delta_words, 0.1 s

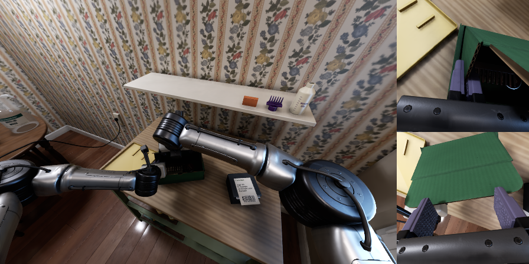R -78 375 336, -6 89 44, 99 0 12, 88. L -191 520 367, -12 59 80, 99 -2 16, 3. Base. Camera 634, 0 65 76, 100 0 0

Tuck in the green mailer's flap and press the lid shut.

R left 2 down 7 away 7 tipnear 1 L right 0 tipaway 0 open 13 B500500500
